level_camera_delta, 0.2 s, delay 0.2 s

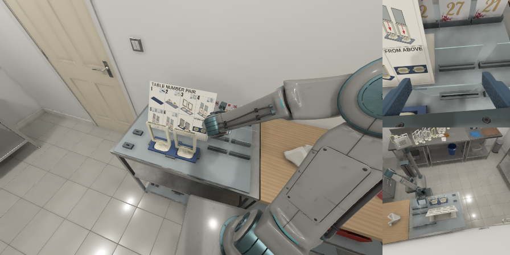R 127 525 459, 20 76 63, 95 0 -30, 100. Base. Camera 747, 0 75 66, 100 0 0

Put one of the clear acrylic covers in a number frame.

R410455530499500500497 B500500500
